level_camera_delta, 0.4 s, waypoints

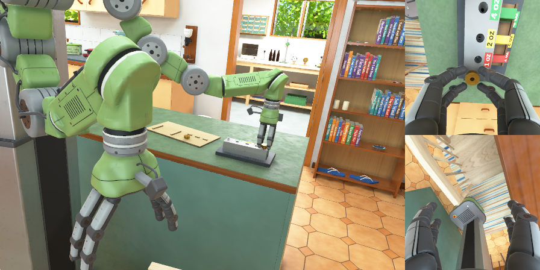R -92 308 369, 2 100 -1, -73 1 -69, 126, tips 18 -74 147, 18 74 147, -18 74 147, -18 -74 147. L 284 390 1065, 0 100 0, 37 0 93, 20, tips 18 18 147, 18 -18 146, -18 -18 147, -18 18 147. Base. Camera 474, 3 33 94, 100 -8 0

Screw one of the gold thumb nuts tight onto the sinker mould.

R500500500500500500500 L500500500500391500501t499500500i500500501m500499500r500500500 B499499500
